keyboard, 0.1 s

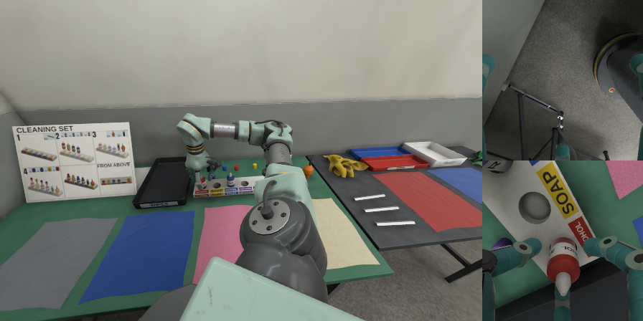R -160 458 491, 0 100 0, -82 0 -57, 51, tips 0 -34 147, 29 16 146, -29 16 146. L -585 280 -217, 0 100 0, 36 0 93, 142, tips 0 82 147, 71 -41 147, -71 -41 147. Base. Head -69 35. Camera 519, 0 58 81, 100 0 0

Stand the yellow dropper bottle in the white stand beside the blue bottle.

R> r10 z5
